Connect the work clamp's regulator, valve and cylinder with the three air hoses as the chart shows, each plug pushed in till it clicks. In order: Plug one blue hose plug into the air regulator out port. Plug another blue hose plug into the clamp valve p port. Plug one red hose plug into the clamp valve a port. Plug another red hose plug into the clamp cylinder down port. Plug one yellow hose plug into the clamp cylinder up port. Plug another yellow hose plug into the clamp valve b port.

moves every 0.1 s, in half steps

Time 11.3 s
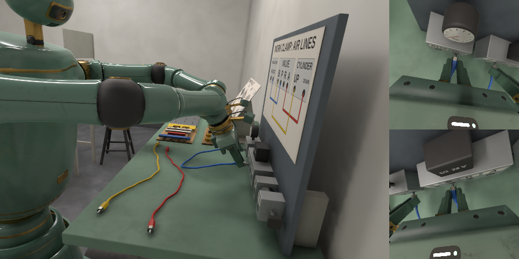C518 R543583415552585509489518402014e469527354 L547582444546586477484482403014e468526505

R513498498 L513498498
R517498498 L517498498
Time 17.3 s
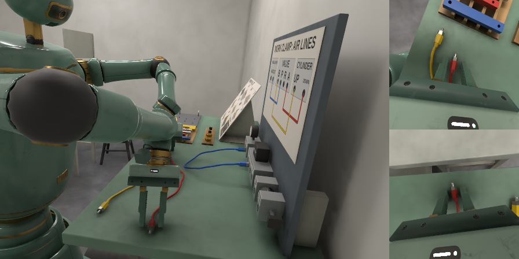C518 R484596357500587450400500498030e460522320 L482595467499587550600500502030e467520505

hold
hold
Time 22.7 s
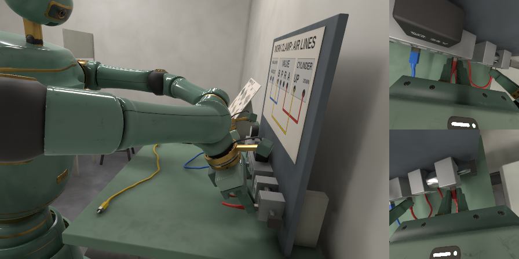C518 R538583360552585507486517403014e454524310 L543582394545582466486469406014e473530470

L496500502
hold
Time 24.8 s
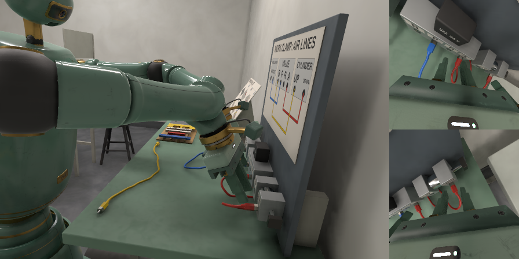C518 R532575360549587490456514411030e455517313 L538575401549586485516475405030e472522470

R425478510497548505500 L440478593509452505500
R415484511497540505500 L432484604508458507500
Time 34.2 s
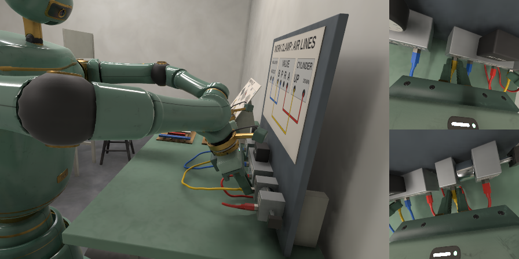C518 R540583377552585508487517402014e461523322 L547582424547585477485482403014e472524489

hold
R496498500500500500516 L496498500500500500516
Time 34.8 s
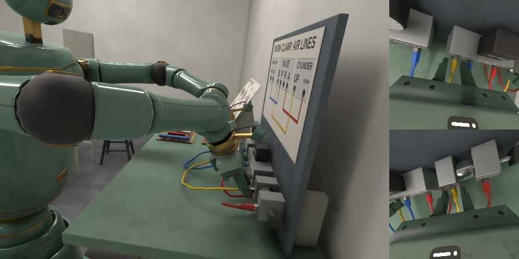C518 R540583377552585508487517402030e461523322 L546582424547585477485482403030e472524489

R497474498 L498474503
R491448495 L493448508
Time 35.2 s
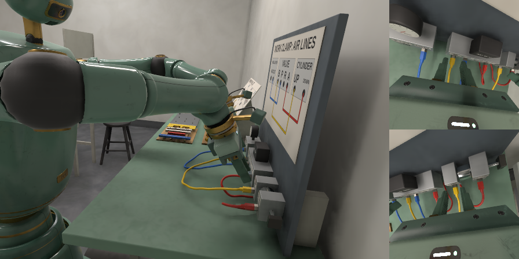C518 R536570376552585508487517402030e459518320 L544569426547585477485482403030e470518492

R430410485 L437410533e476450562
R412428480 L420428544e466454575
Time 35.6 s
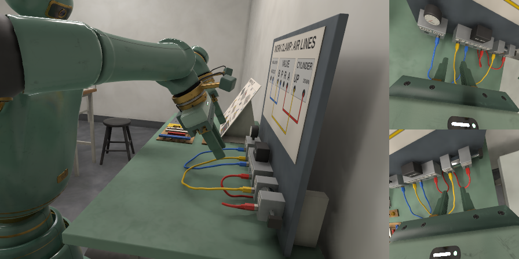C518 R517556371552585508487518402030e449508308 L526555436548585477485482403030e463508508

R409492478 L419492546501500503500e463492564
R440508484 L446508534
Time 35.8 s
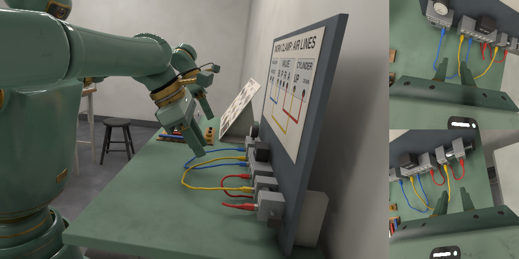C518 R509555369552585508487518402030e444507303 L519554440548585477485482403030e458506516

R473510491 L474510517
R489504499
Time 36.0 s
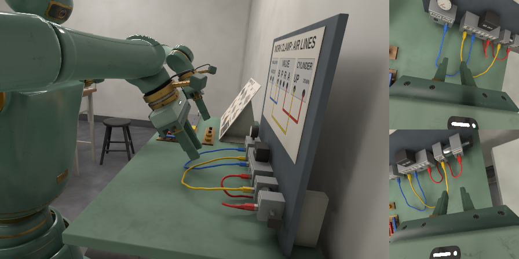C518 R506556368552585508487518402030e442508301 L516556442547585477485482403030e457507519

R496500500
hold
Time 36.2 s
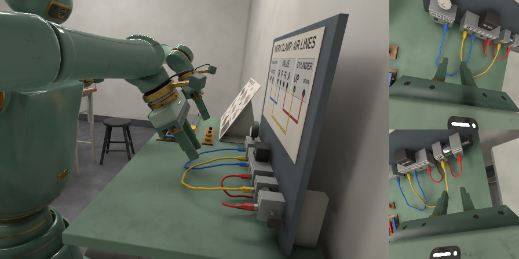C518 R506556368552585508487517402030e442508301 L516555442547585477485482403030e457507519

hold
hold
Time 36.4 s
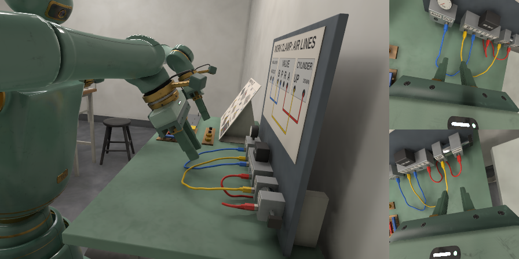C518 R506556368552585508487517402030e442508301 L516556442547585477485482403030e457507519

hold
hold
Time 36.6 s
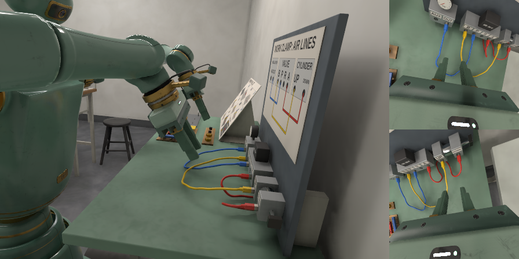C518 R506556368552585508487517402030e442508301 L516556442547585477485482403030e457507519

hold
hold
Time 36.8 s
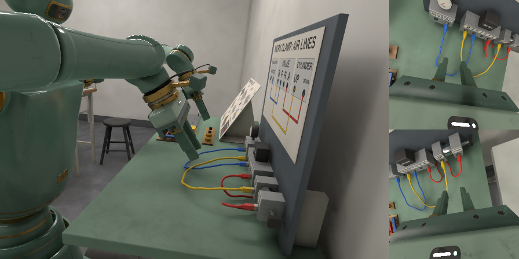C518 R506556368552585508487517402030e442508301 L516556442547585477485482403030e457507519

done
